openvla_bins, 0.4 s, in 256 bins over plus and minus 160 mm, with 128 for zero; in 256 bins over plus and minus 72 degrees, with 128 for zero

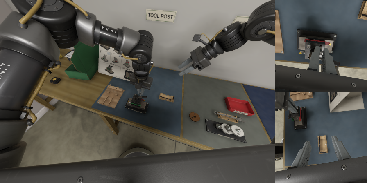R 234 -116 494, -56 41 72, 22 -76 61, 50. L 18 5 549, 0 63 78, 91 33 -26, 8. Base. Head -4 51. Camera 558, 0 -62 -78

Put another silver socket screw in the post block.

128 128 128 128 128 128 116 128 129 130 128 128 128 1 128 128 128 128 128
